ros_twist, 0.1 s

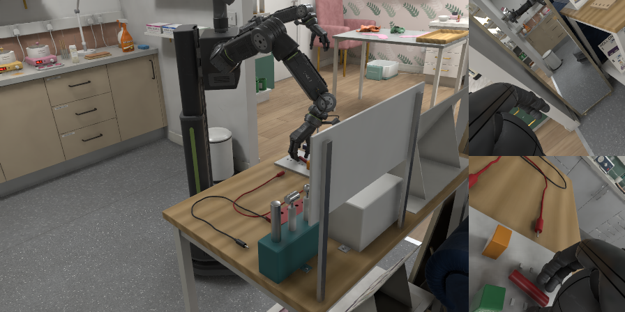R 339 -570 882, 0 0 -100, -90 -43 0, 24, tips 13 21 105, 20 58 105, 6 58 105, -8 34 55, -18 33 50. L 522 249 1090, 0 0 -100, -72 70 0, 77, tips 13 5 105, 20 -84 106, 5 -84 106, -8 -34 55, -18 -33 50. Base. Camera 180 -1822 1495, -5 90 -43, 100 3 -6

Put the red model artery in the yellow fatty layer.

right_twist: {linear: {x: 0.000, y: 0.000, z: 0.000}, angular: {x: 0.00, y: 0.00, z: 0.00}}
right_gripper: {position: 0.023}
right_thumb: {thumb_x: 0.003, thumb_y: 0.032, thumb_z: 0.002}
right_index: {index_x: 0.000, index_y: -0.021, index_z: 0.000}
right_middle: {middle_x: 0.000, middle_y: -0.025, middle_z: 0.004}
right_ring: {ring_x: 0.000, ring_y: 0.000, ring_z: 0.000}
right_little: {little_x: 0.000, little_y: 0.000, little_z: 0.000}
left_twist: {linear: {x: 0.000, y: 0.000, z: 0.000}, angular: {x: 0.00, y: 0.00, z: 0.00}}
left_gripper: {position: 0.077}
left_thumb: {thumb_x: 0.000, thumb_y: 0.000, thumb_z: 0.000}
left_index: {index_x: 0.000, index_y: 0.000, index_z: 0.000}
left_middle: {middle_x: 0.000, middle_y: 0.000, middle_z: 0.000}
left_ring: {ring_x: 0.000, ring_y: 0.000, ring_z: 0.000}
left_little: {little_x: 0.000, little_y: 0.000, little_z: 0.000}
cmd_vel: {linear: {x: 0.000, y: 0.000}, angular: {z: 0.00}}
